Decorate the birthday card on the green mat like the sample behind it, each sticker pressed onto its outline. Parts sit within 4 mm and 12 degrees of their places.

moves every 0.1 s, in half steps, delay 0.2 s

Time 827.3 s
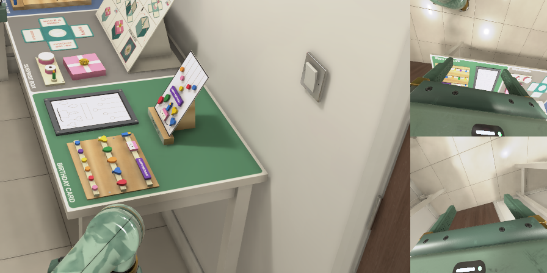C537 R487727415501600500470500595110e439699367 L391709595500600500468500595110e321650578

hold
B501501498
B504502493
R500500500 L500500500 B508505486
B512507479
B515509472
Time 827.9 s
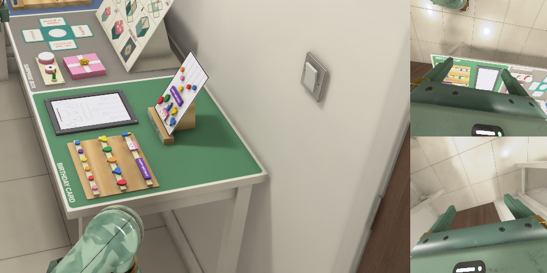C537 R487727413501600500471500596110e439699367 L394709595500600500470500595110e323650579

B518511466
B521513461
B524514457
B525514455
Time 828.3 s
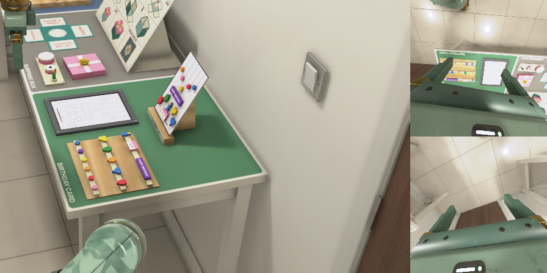C537 R488727406501600500480500598110e436699364 L411709595500600500478500598110e337650585

B526515454
B527515453
B526515454
B525514455
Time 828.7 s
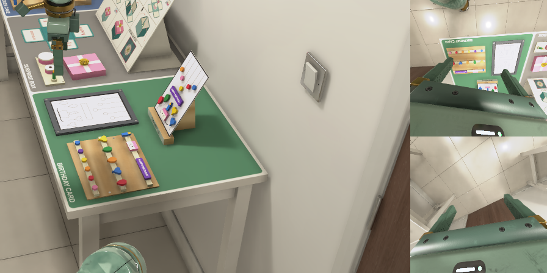C537 R488727394500600500493500600110e431699360 L438709592500600500492500600110e362650592

B523513458
R497498500 B520512463
B517511468
B514508474
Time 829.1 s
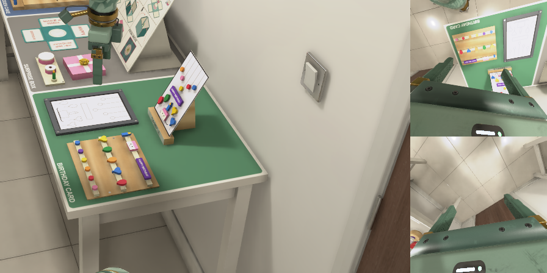C537 R487727383500600500506500600110e426699357 L463709586500600500505500600110e388650595

B511506480
B507504487
B503502494
hold
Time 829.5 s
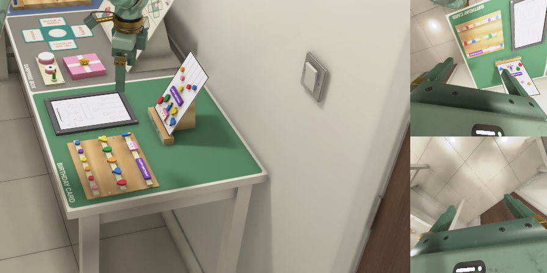C537 R485727377500600500514500599110e422699355 L476709581500600500512500599110e404650596

hold
hold
hold
hold
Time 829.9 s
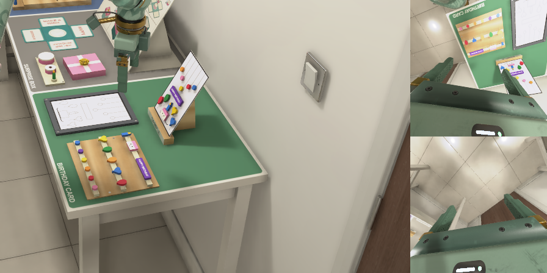C537 R485727376500600500514500599110e421699355 L477709580500600500512500599110e406650596

hold
L510514499500494500500e514512507
L523532499500486500500e529524515
L528554500500482500500e534526516
L526572499500480500500
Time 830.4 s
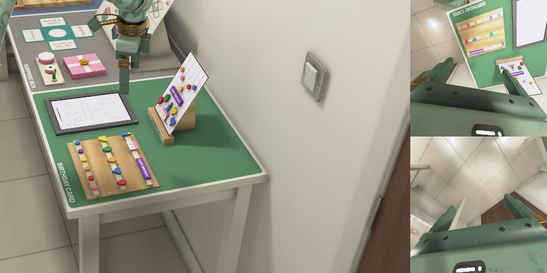C537 R485727376500600500514500599110e421699355 L478711580500600500509500600110e407651596

L523588499500478500500
L523598499499478498500
L521602498499478498500
L520604499499478498500
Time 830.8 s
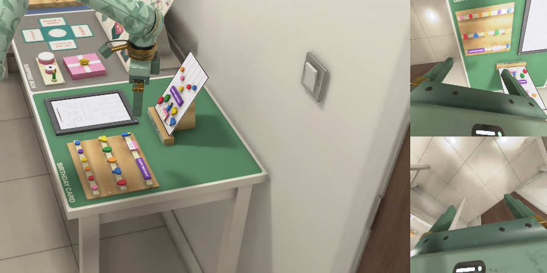C537 R485727376500600500514500599110e421699355 L484727580499600500494500600110e415657599

L517604499499478498500
L516602500500478497500
L513594500502478499500
L512582498500478500500
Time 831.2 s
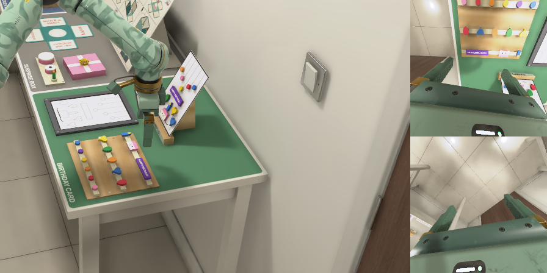C537 R485727376500600500514500599110e421699355 L488750580499600500478500598110e425664600

L509564498499480498500
L507546499499484498500
L503522500
L500506500
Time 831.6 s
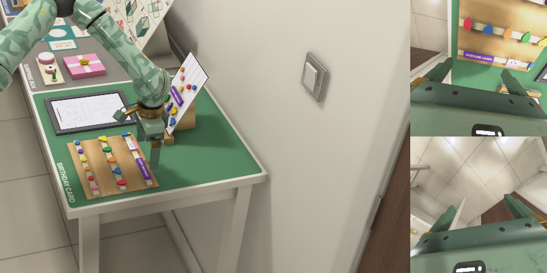C537 R485727376500600500514500599110e421699355 L491766580499600500463500593110e434670598

hold
hold
hold
L496510498500500500485
L492520496
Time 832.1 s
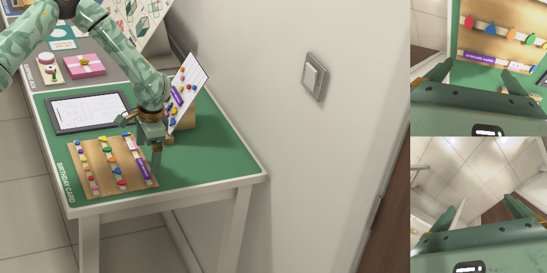C537 R485727376500600500514500599110e421699355 L491768580500600500462500592110e435671598

L490526498
L489526499500502500500
L490524498
L495520497
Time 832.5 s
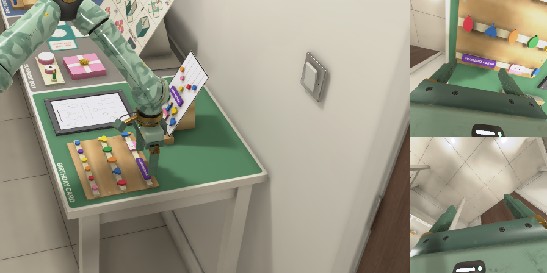C537 R485727376500600500514500599110e421699355 L490772579500600500462500592095e436672598

L499516498
L500510500
L498504501
hold
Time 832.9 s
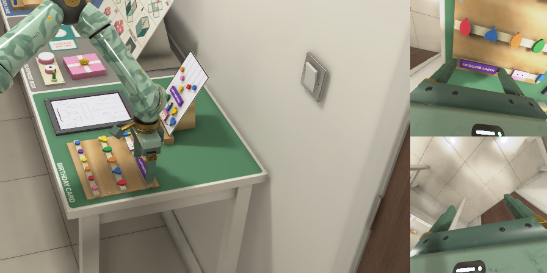C537 R485727376500600500514500599110e421699355 L489776579500600500462500593095e438674598

hold
hold
hold
L497498500
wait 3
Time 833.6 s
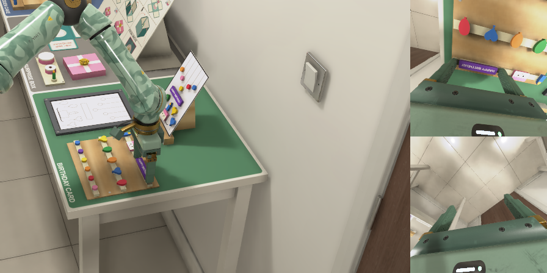C537 R485727376500600500514500599110e421699355 L489777579500600500462500593095e438675598

L500500500500500500484
hold
hold
hold
L498492501
